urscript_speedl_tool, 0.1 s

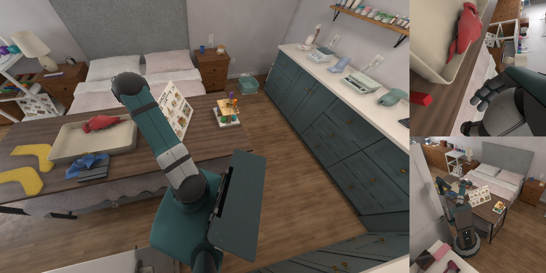R -470 639 711, 18 80 57, -98 7 21, 29, tips 15 25 125, 21 69 126, 4 69 126. Base. Head -70 55. Camera 1648, 0 82 57, 100 0 0

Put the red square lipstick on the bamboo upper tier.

speedl(in_tool([0.119, 0.024, 0.152, 0.00, 0.00, 0.00]), a=5)
rq_move(177)
set_thumb([0.000, 0.000, 0.000])
set_index([0.000, 0.000, 0.000])
set_middle([0.000, 0.000, 0.000])
set_base([0.000, 0.000, 0.00])
set_head([0.00, 0.00])
